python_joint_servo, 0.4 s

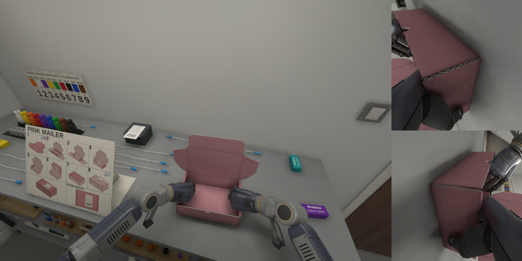R joints 62 23 -79 89 57 -49 -108, 531 -112 880, 74 2 -68, -8 99 -6, 3, tips 16 38 124, 21 57 124, 5 56 125, -12 53 122, -27 54 109. L joints 63 32 -92 89 47 -36 -97, 548 117 878, 82 9 -57, 5 97 22, 5, tips 10 -36 122, 20 -58 123, 5 -56 123, -12 -55 120, -28 -59 110. Torso joints 659. Base. Head 7 38. Camera 115 9 1534, 78 10 -61, 13 -99 0
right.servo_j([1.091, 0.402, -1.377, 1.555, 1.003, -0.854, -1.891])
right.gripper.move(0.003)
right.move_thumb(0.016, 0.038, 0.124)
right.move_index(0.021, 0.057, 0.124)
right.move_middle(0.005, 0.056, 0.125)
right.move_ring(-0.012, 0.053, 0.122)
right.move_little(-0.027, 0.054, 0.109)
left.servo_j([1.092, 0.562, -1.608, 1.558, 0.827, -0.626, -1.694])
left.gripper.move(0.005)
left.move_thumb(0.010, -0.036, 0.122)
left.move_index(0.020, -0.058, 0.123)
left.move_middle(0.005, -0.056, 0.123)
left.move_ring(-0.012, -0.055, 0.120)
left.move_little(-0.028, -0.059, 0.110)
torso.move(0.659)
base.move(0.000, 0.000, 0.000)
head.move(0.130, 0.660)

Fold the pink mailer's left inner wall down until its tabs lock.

right.servo_j([1.099, 0.398, -1.383, 1.559, 1.023, -0.852, -1.917])
right.gripper.move(0.000)
right.move_thumb(0.016, 0.073, 0.106)
right.move_index(0.020, 0.039, 0.116)
right.move_middle(0.005, 0.050, 0.122)
right.move_ring(-0.012, 0.050, 0.120)
left.servo_j([1.093, 0.606, -1.605, 1.532, 1.017, -0.614, -1.730])
left.gripper.move(0.000)
left.move_thumb(0.018, -0.061, 0.112)
left.move_index(0.020, -0.045, 0.119)
left.move_middle(0.005, -0.052, 0.121)
left.move_little(-0.028, -0.057, 0.110)
